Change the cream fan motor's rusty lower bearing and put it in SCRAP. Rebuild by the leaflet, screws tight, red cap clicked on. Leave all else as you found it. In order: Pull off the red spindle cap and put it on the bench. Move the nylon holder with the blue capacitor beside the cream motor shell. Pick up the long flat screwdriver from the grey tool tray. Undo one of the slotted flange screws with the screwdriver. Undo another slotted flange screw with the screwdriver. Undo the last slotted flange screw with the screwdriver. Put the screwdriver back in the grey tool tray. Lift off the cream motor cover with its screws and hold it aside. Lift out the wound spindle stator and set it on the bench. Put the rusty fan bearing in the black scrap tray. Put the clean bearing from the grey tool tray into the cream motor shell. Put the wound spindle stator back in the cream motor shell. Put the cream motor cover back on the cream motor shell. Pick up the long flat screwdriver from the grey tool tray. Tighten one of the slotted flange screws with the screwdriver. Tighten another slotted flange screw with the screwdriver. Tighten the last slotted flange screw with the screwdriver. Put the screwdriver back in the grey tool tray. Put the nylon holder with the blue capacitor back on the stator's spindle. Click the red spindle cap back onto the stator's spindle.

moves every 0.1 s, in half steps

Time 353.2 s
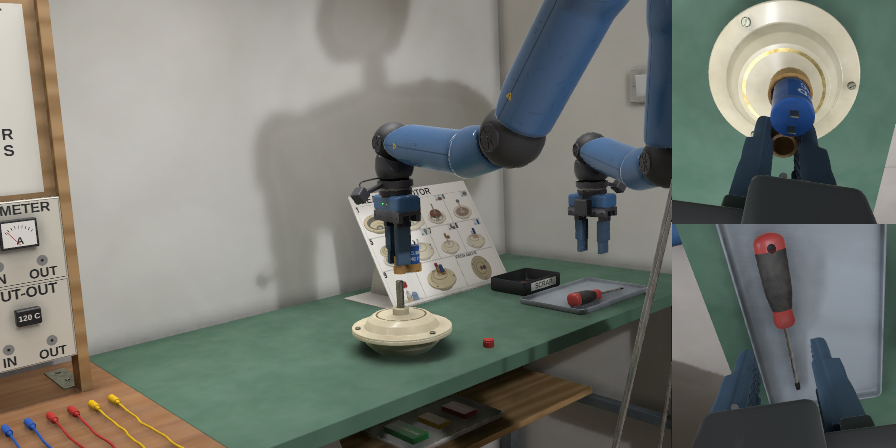C507 R641576651500600501440500580041e647521571 L525564590500600500543500409020e563503520

L496522498501484502500
L499520498500476500500
L502524499500478500500
L500530500500484500500
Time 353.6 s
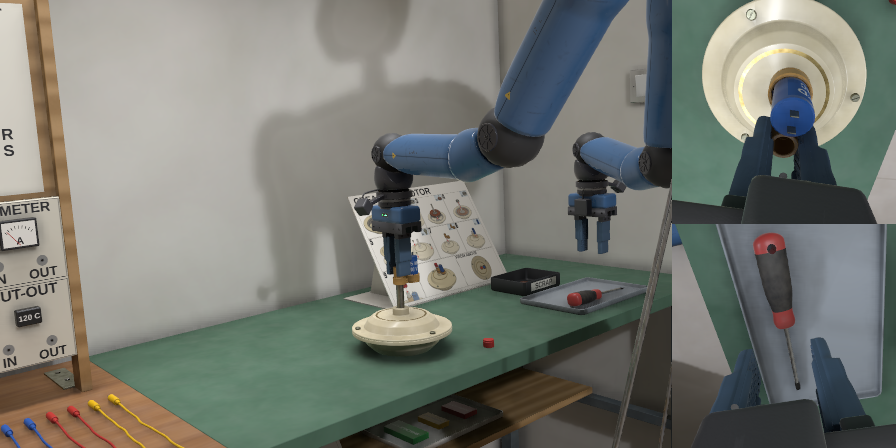C507 R641576651500600501440500580041e647521571 L524570590500600500555500416020e563503521

L500540500
L500546500
L500540500
L500526500
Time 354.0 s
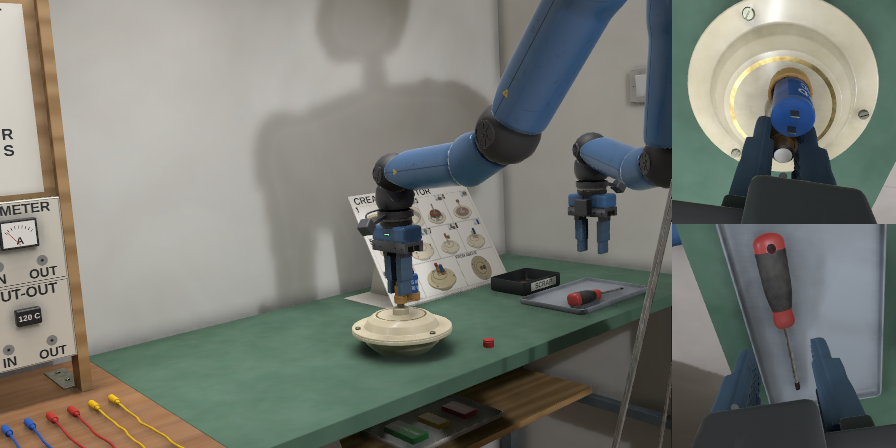C507 R641576651500600501440500580041e647521571 L524579590500600500558500418020e562502522

L500512500
hold
hold
hold
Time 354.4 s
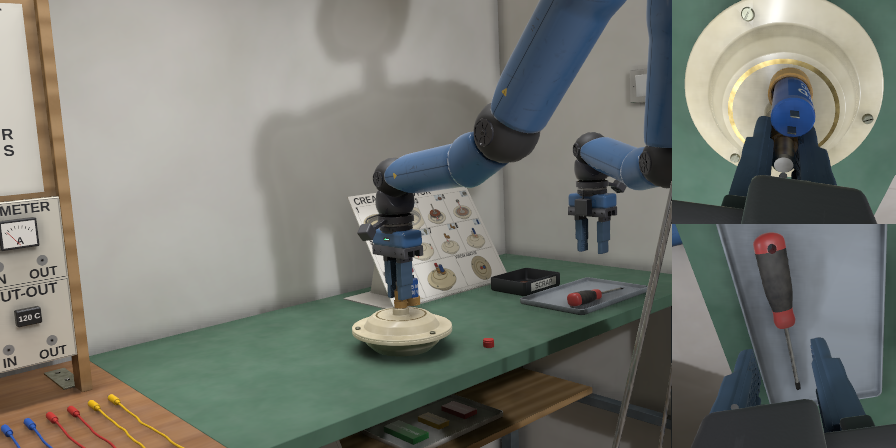C507 R641576651500600501440500580041e647521571 L524580590500600500558500418020e561501523

L502502499500500500520
hold
hold
L500500500
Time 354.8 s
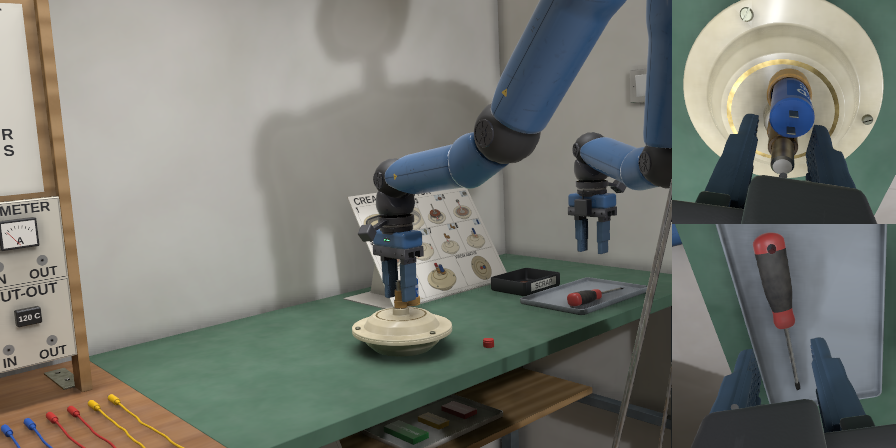C507 R641576651500600501440500580041e647521571 L524581590500600500558500418040e562502522

hold
hold
L500496500
L500476500
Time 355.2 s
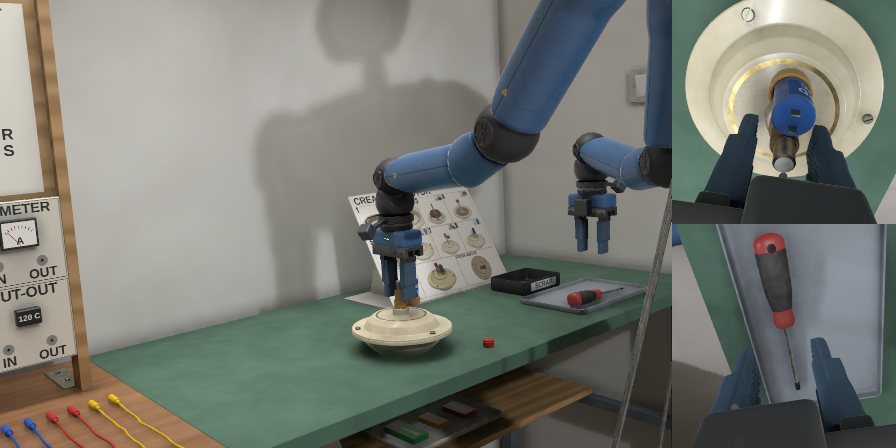C507 R641576651500600501440500580041e647521571 L524580590500600500558500418040e562502522

L502454499
L511432498
L524422496500498500500
L557442489
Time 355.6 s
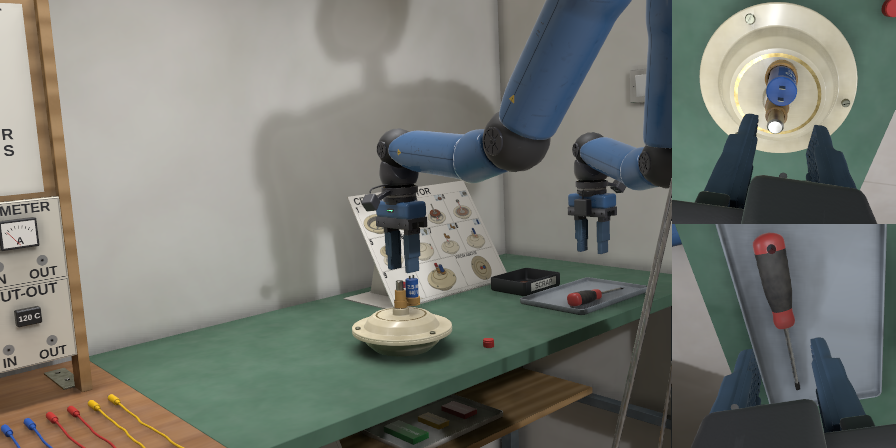C507 R641576651500600501440500580041e647521571 L528565590500600501558501419040e564505519

L590474484500498500500
L603508483500496500500
L599538483
L584566486499498498500
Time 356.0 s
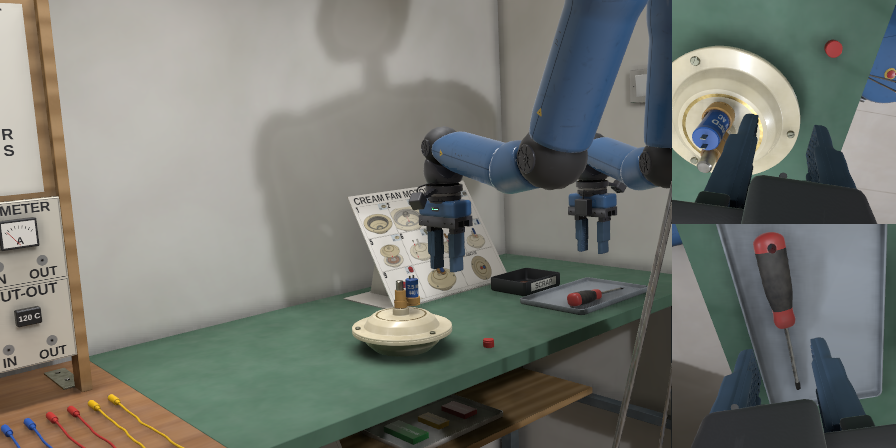C507 R642576651500600501440500580041e647521571 L549569586499600501560501420040e575512511

R500500500 L567582490499498498500
L558586491499498498500
L556582490500498500500
L544564490
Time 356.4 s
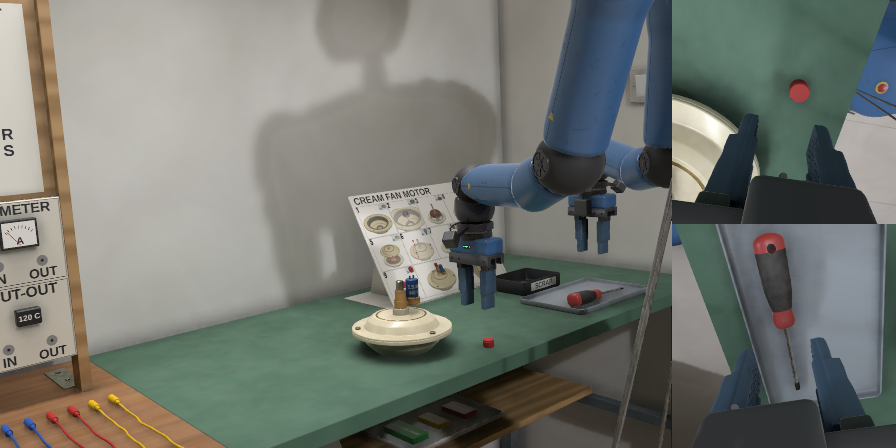C507 R641576651500600501440500580041e647521571 L562587584500600499561500421040e580514508

L530542495
L515520497502498499500
hold
L500500500500500500500
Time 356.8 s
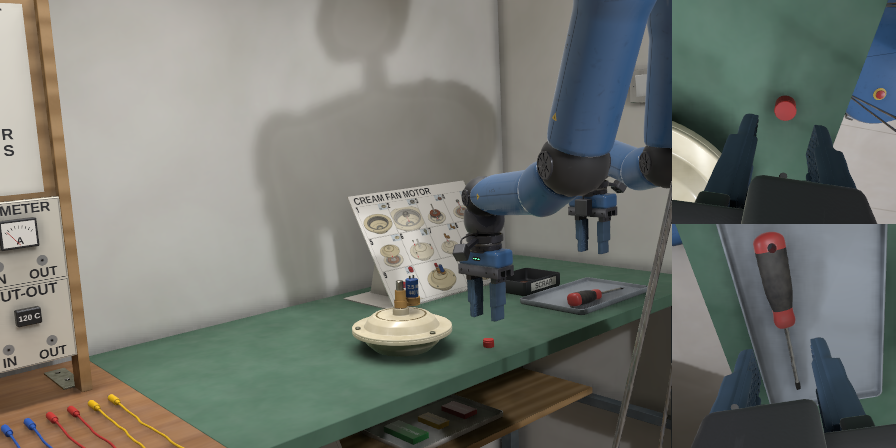C507 R642576651500600501440500580041e647521571 L565591583500600500562500421040e581514507

hold
L500502500
L499518498
L501536497
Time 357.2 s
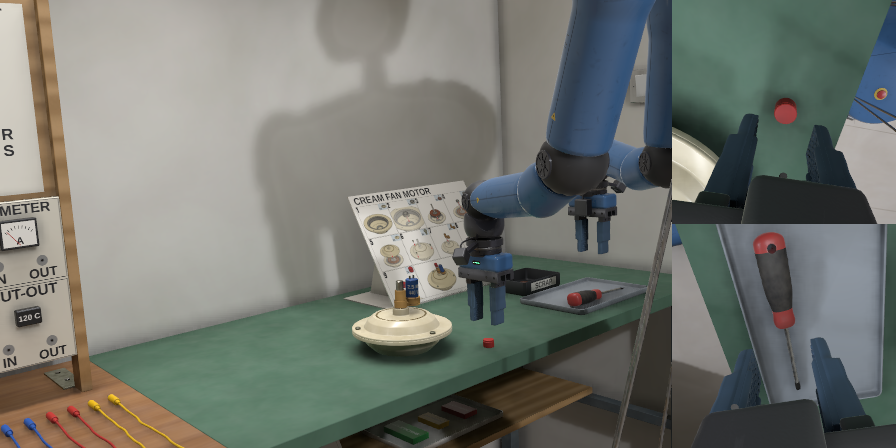C507 R641576651500600501440500580041e647521571 L565594583500600500561500421040e581514508

L501544497
L500544500
L500540500
L500532500
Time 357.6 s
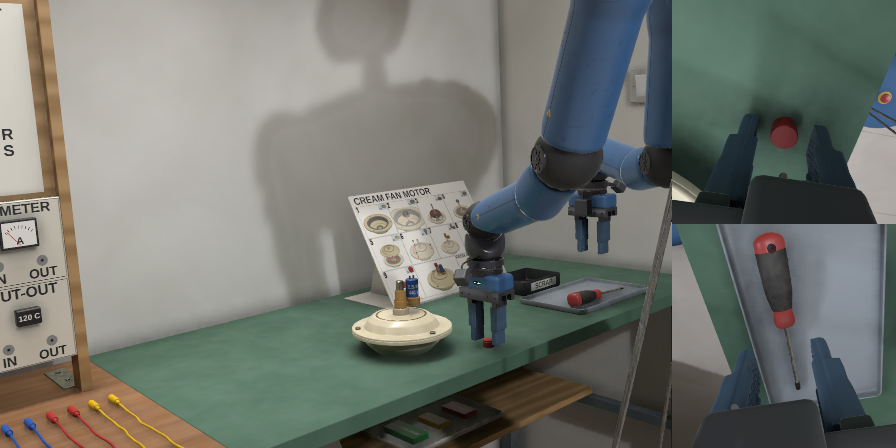C507 R641576651500600501440500580041e647521571 L565604583500600500561500421040e580512512

L500518500
hold
hold
L502498499500500500460
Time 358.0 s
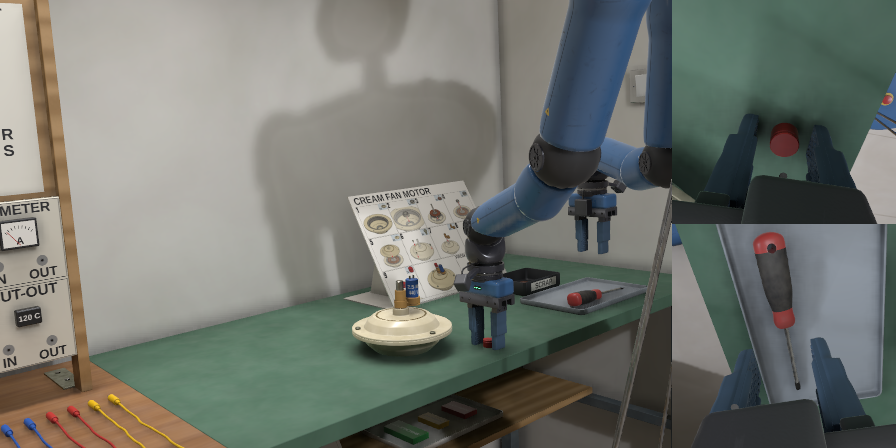C507 R641576651500600501440500580041e647521571 L565605583500600500561500421040e580512513

hold
L500500500
hold
hold
hold
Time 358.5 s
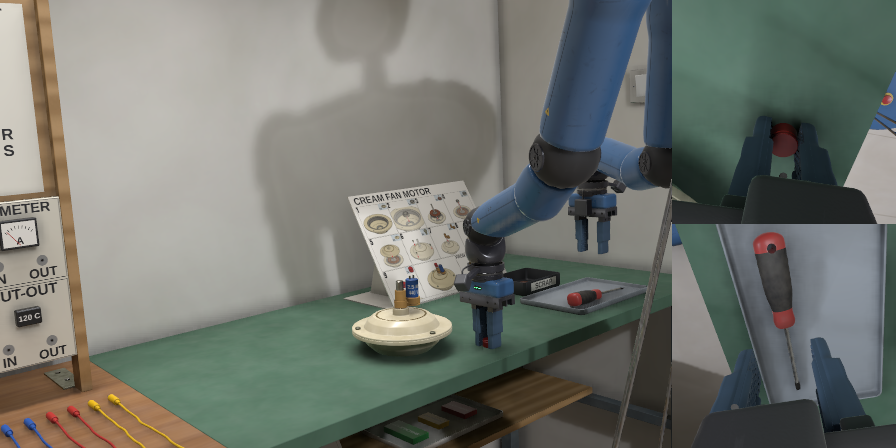C507 R641576651500600501440500580041e647521571 L565605583500600500561500421020e580512513

hold
hold
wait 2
L497476499
L496448501
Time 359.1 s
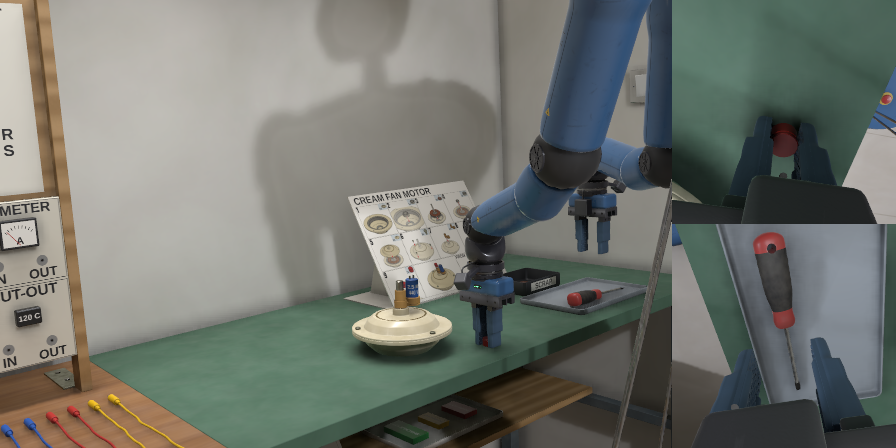C507 R641576651500600501440500580041e647521571 L565605583500600500561500421020e580512512

L481426503500504500500
L464410504500506500500
L454402506499506498500
L451400508499508498500
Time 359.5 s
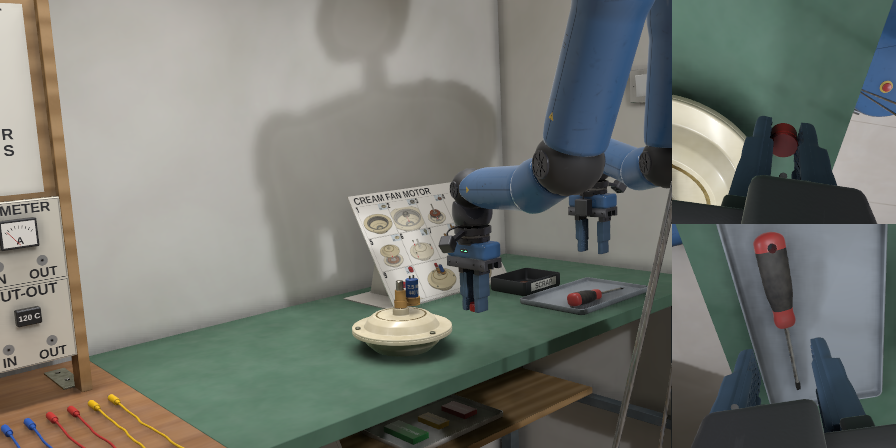C507 R642576651500600501440500580041e647521571 L558585584500600501559500419020e579514508

L449398509498508501500
L449402509498508501500
L434418512499510498500
L416442514500512500500
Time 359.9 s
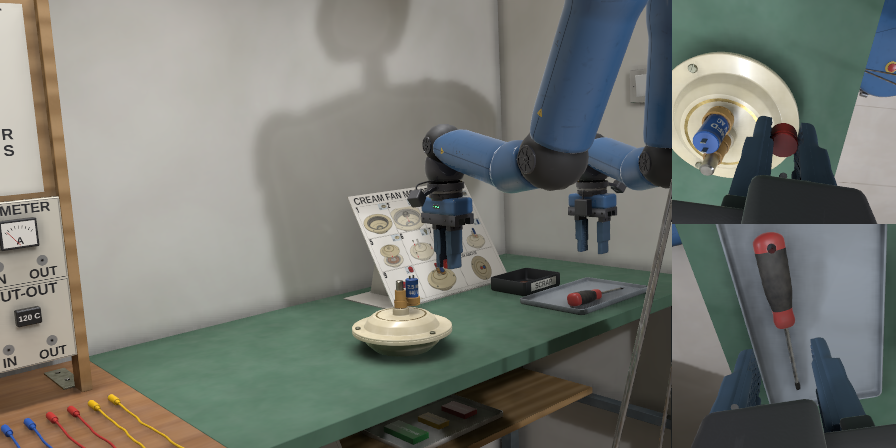C507 R642576651500600501440500580041e647521571 L546564587500600500553500415020e574511512

L409486514500514500500
L410524516498514501500
L428532514500512500500
L451522508501508502500
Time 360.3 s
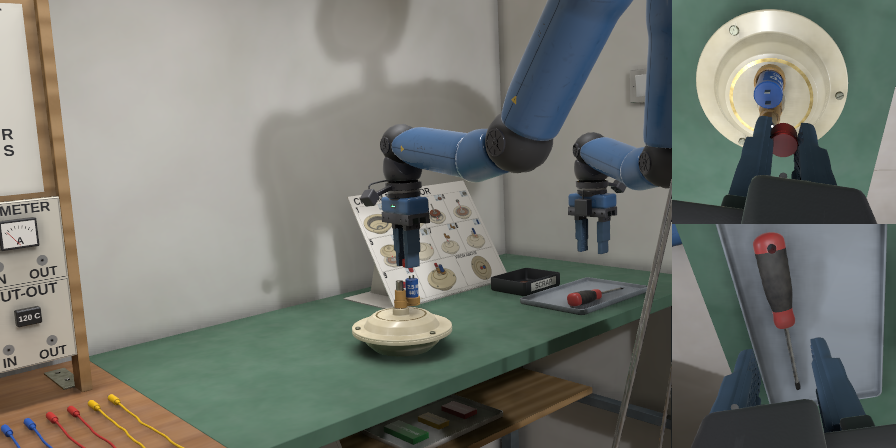C507 R641576651500600501440500580041e647521571 L527566590501600499544499410020e564505519

L476512504
hold
hold
hold
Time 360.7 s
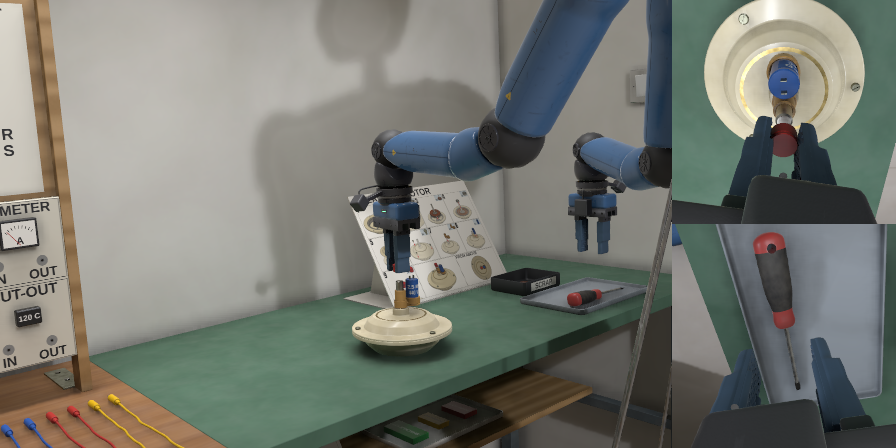C507 R641576651500600501440500580041e647521571 L524567590500600500543500410020e563503520

L500512500
L500524500
L500522500500496500500
L500516500500488500500
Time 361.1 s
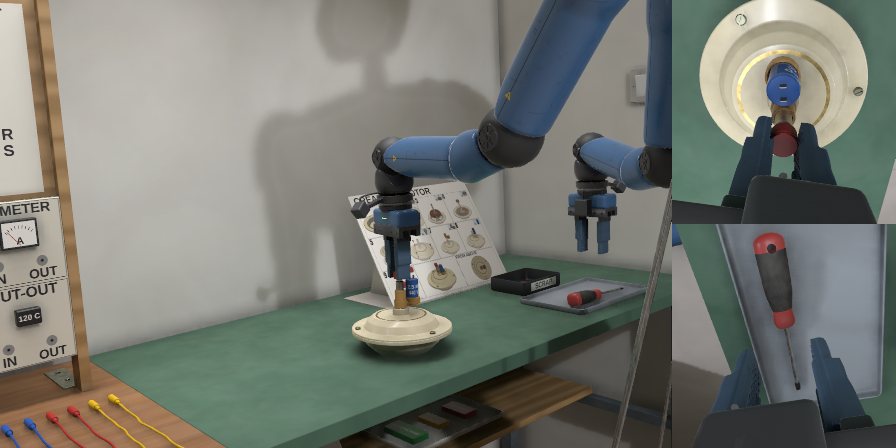C507 R641576651500600501440500580041e647521571 L524570590500600500543500410020e563503521

L500512500500472500500
L500510500502460499500
L500512500500462500500
L500514500500472500500
